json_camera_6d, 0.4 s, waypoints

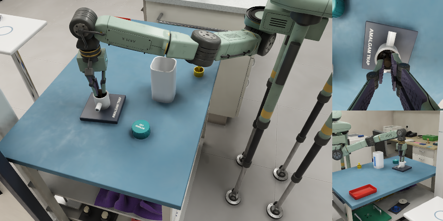R -230 -77 963, 0 68 73, -100 4 -3, 13. Base. Camera 748, 0 -69 -73
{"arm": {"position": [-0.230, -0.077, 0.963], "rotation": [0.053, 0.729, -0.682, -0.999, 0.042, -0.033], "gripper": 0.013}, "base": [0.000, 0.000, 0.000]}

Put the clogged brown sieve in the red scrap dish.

{"arm": {"position": [-0.230, -0.102, 0.939], "rotation": [0.052, 0.729, -0.682, -0.999, 0.041, -0.032], "gripper": 0.008}, "base": [0.000, 0.000, 0.000]}
